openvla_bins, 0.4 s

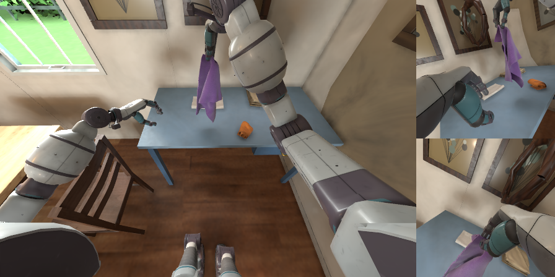R 4 -356 595, -13 47 87, 0 -88 47, 2, tips 25 50 152, 29 74 155, 6 71 154. L -275 -111 733, 50 32 81, -37 92 -13, 46, tips 21 -25 153, 30 -91 155, 6 -91 155. Base. Head 0 52. Camera 1541, 0 -62 -79

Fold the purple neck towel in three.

128 128 128 128 128 128 0 128 128 128 128 128 128 128 128 128 128 128 128 128 128 128 98 128 128 128 128 128 128 128 128 128 116 146 132 128 128
